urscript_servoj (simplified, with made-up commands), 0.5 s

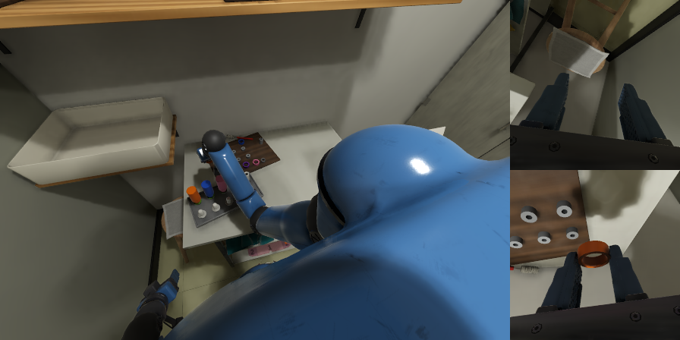R joints -2 21 113 -2 -102 8, 619 -199 939, 54 0 -84, 9 99 5, 34. L joints -12 -38 140 0 -67 14, 326 163 796, 56 -12 -82, 1 99 -14, 58. Torso joints 594. Base. Head -38 52. Camera 89 -46 1512, 48 -38 -79, -62 -78 0
right: servoj([-0.0419, 0.3698, 1.9704, -0.0270, -1.7721, 0.1339])
right: rq_move(163)
left: servoj([-0.2065, -0.6643, 2.4444, 0.0047, -1.1696, 0.2393])
left: rq_move(98)
set_torso([0.594])
set_base([0.000, 0.000, 0.0000])
set_head([-0.6685, 0.9134])

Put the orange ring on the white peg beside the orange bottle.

right: servoj([-0.2446, 0.2203, 2.2971, -0.1027, -1.9370, 0.2027])
right: rq_move(179)
set_base([0.000, 0.000, -0.0001])
